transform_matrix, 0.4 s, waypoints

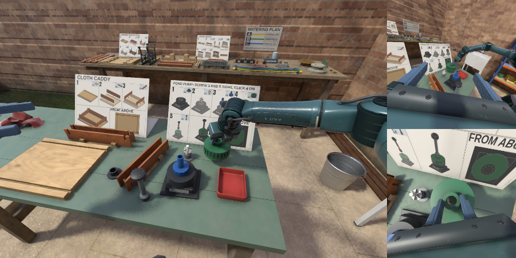R 601 -211 911, 43 2 -90, 8 -100 1, 39. L 504 316 1142, 28 -96 -7, -96 -29 2, 110. Base. Camera 115 -16 1340, 80 -15 -59, -19 -98 0
right matrix: 0.900 0.077 0.429 0.601 0.075 -0.997 0.022 -0.211 0.430 0.012 -0.903 0.911; gripper: 0.039
left matrix: 0.037 -0.958 0.284 0.504 -0.062 -0.286 -0.956 0.316 0.997 0.018 -0.070 1.142; gripper: 0.110
base: 0.000 0.000 0.000

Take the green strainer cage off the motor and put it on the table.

right matrix: 0.901 0.045 0.431 0.601 0.047 -0.999 0.007 -0.212 0.431 0.014 -0.902 0.863; gripper: 0.025
